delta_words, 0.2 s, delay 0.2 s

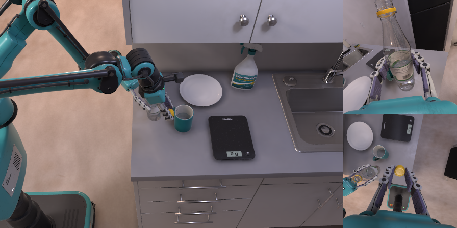R 20 862 679, 32 94 12, 1 12 -99, 30. L -34 1011 835, 67 21 -71, -74 12 -67, 57. Camera 1162, 3 79 61, 100 -3 0

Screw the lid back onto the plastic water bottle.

R right 1 down 7 tipnear 1 tipleft 4 close 30 L right 23 down 20 near 108 tipnear 6 cw 7 tipleft 4 close 9
